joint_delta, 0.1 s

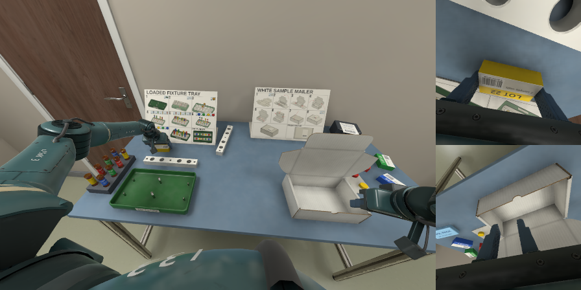R joints 91 77 -102 129 -121 65 -121, 430 -302 160, 46 0 -89, -1 100 0, 31. L joints 77 50 -110 48 -85 39 -159, 607 520 18, 40 13 -91, -32 95 -1, 88. Torso joints 480. Base. Head 18 40. Camera 110 26 557, 73 24 -65, 31 -95 0

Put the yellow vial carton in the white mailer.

L500500501499501500498489 B500500500
